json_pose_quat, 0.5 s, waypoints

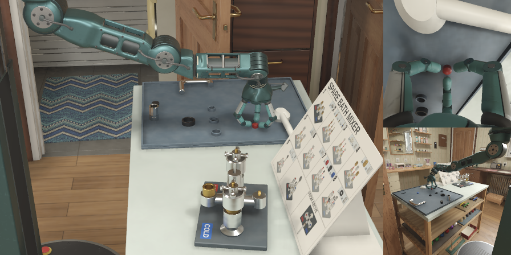R 670 85 15, 0 0 -100, -20 -98 0, 29, tips 0 -23 136, 20 11 136, -19 11 137. Base. Camera 468 -1632 956, 0 88 -48, 100 -1 -1
{"arm": {"position": [0.670, 0.085, 0.015], "rotation": [0.002, 0.995, -0.103, -0.002], "gripper": 0.029, "thumb": [0.000, -0.023, 0.136], "index": [0.020, 0.011, 0.136], "middle": [-0.019, 0.011, 0.137]}, "base": [0.000, 0.000, 0.000]}

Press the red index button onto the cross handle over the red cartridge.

{"arm": {"position": [0.670, 0.085, 0.013], "rotation": [0.002, 0.995, -0.102, -0.002], "gripper": 0.021, "thumb": [0.000, -0.018, 0.136], "index": [0.016, 0.009, 0.136], "middle": [-0.015, 0.008, 0.137]}}
